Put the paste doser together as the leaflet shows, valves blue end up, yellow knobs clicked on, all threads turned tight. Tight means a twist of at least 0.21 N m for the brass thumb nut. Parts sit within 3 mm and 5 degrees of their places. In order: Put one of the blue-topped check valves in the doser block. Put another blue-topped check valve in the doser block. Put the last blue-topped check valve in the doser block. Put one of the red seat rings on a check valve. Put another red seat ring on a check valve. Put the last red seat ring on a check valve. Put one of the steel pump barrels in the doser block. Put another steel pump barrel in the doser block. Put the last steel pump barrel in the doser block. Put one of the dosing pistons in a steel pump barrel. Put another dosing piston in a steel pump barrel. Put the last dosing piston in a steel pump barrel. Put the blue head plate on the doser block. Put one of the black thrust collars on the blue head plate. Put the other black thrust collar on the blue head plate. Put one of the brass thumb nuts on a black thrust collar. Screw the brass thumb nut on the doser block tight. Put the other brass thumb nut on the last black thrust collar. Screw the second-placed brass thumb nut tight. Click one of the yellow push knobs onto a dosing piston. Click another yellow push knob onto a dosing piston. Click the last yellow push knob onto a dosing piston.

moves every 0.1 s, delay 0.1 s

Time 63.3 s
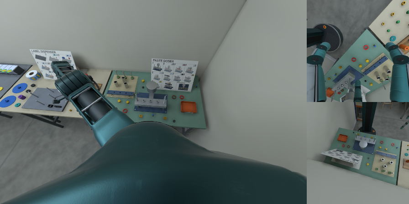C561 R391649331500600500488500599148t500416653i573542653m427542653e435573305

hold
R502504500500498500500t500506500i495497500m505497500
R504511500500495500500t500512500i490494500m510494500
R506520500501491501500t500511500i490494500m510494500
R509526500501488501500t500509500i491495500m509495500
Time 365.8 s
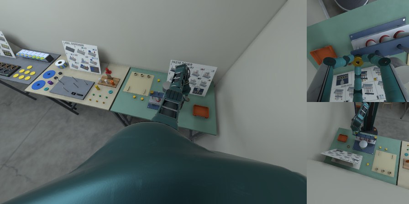C561 R554679359500600499452501588023t500480651i517510651m483510651e523611314

R500499499500497500500t500499500
R500500499500494500500t500499500i501501500m499500500
R500500500501477500500t500499499m499500499
R499500500501458500500
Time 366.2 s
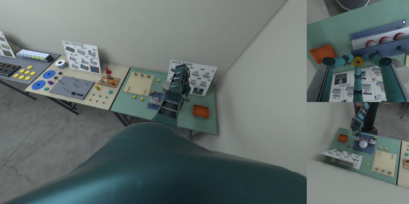C561 R554679359500600499446501584028t500478652i519511652m481511652e522612313

R499500499500450500500t500499499i500500499
R500500499500449500500
R500500500500448500500
R500500500500449499500
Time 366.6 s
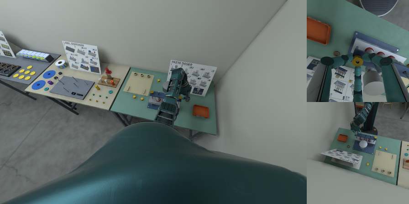C561 R554679360499600500405499530029t500476651i519511651m480512651e517626303

R500500499500449499500t500500501i502501501m499501501
R500500499500449500500t500499501
R500500499501449501500i499499500m501499500
R500500499501452500500t500498501i502501501m498501501
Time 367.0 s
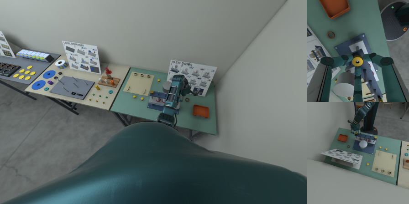C561 R554678359500600499411500454031t500476652i521512652m479512652e515635292

R501500500501470500500
hold
R500501500500499500500
hold
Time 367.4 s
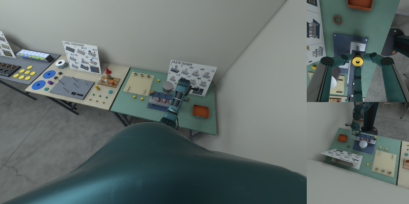C561 R554678360500600500441500419034t500474652i522513653m478513653e516637287

Rt500503500i497498500m503498500
R500500499500501500500t500505500i495497500m505497500
R500500499500503500500t500505500
R500500500500503500500t500505500i495497500m505497500
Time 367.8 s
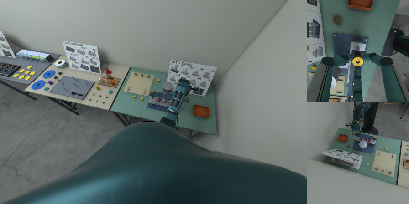C561 R554679359500600500441500419032t500476653i521512653m479512653e516637287

R500500500500503500500t500500499i499500500m505497500
R500500500500503500500t500506497i492495496m508496496
R500500500500506500500t500516492i480488488m520489488
R500500500499523500500t500521490i475486484m523487484
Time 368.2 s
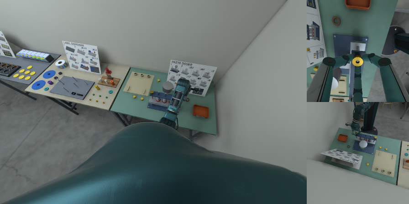C561 R554679359500600501437501422025t500478652i518511653m483510653e516637287

R500500500499541500500i476486485
R500500500500549500500i476486484m524486484
R500499500500551500500t500522489i473484482m527485482
R500499500500551500500t500525487i470483479m529483479
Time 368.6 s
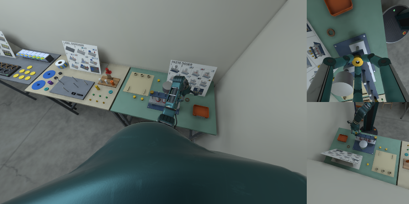C561 R554679359500600500407500464023t500479652i517510652m484509652e515635292

R500499500500551500500t500526485i469482477m531482477
R500499499499551500500t500526486
R500499499499550500500
R500499499499550500500
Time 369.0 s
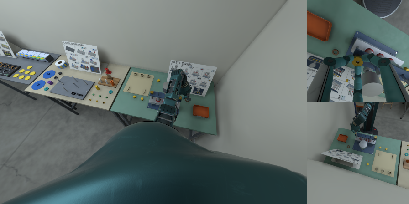C561 R554679359500600501405500531022t500480652i517510652m484509652e517625304

R500499499500547500500
R500499498500530500500
hold
hold
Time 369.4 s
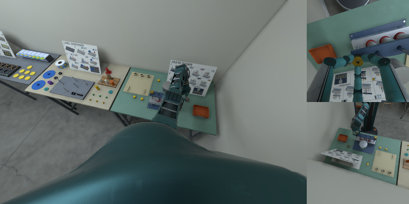C561 R554679359500600500450500587022t500480652i517510652m484509652e522612313

hold
Rt500513494i483490491m517490491
R500499499500497500500t500499500i499500500m501500500
R499499499500496500500i501500500m499500500
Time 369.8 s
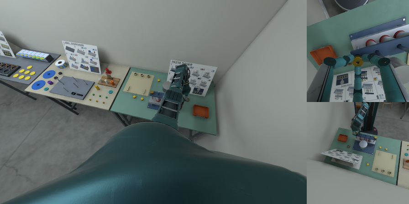C561 R554679359500600500452500588023t500480652i517510652m483510652e522611313

R499499499500493500500t500499500i501501500m499500500
R500500499500476500500t500499499i501501499m499500499
R500501500501458500500t500498500i502501500m499500499
R499501500501450500500t500497500i502501499m499501499
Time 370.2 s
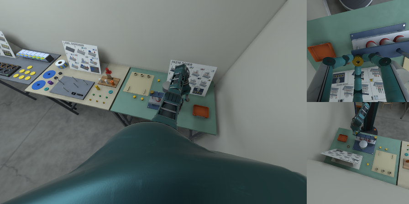C561 R554679359500600500437500577028t500478652i519511653m481511653e521615311

R499500500500448500500t500498500
R500500500500448500500t500499500i501501500m498501500
R500500499500449499500
R500500499501449499500
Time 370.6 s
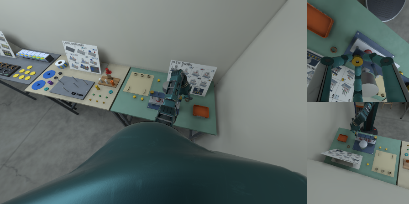C561 R554679360499600500401499510032t500475652i521512652m479512652e516629300

R500500499501449500500t500499500i501501500
R501500499500449500500
R501500500500452500500
R501500500501471500500
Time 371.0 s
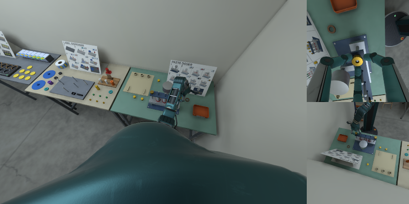C561 R554679359500600500416500445034t500475652i522513652m478513652e515636289

R501500500501490500500m499500500
hold
hold
R499500499500502500500t500501500i498499500m502499500
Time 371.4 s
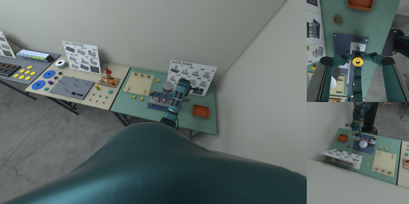C561 R554679360500600500442501419035t500474652i522513652m478513652e516637287

R500500499500503500500t500504500i496498500m504498500
R500500500500503500500
R500500500500503500500t500504500i496498500m504498500
R500500500499503500500t500499500i496498500m504498500
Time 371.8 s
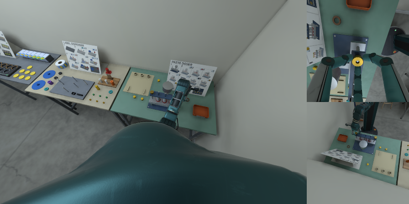C561 R554679359500600501439501421030t500477652i520512652m480512652e516637287

R500501500499506500500t500499500i499500500m501499500
R499501500500523500500t500510496i488493494m513493493
R499500500500541500500t500520491i476486485m524486484
R500500501500549500500t500527486i470483478m531482478
